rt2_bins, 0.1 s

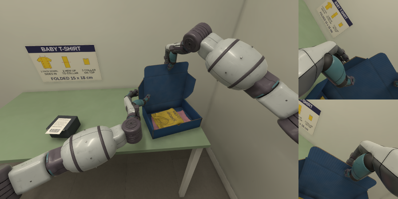R 932 -180 1116, 31 7 -95, 93 20 31, 0, tips 21 46 153, 29 65 154, 5 66 154. L 855 -25 981, 76 -65 0, -65 -76 -1, 49, tips 22 -23 153, 30 -93 155, 6 -93 154. Base. Head -5 35. Camera 233 -8 1381, 82 -7 -57, -9 -100 0

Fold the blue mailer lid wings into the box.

0 127 128 128 130 122 128 255 128 129 127 128 127 128 128 128 128 128 128 128 128 128 128 149 128 128 128 128 128 128 128 128 128 128 128 128 128 128
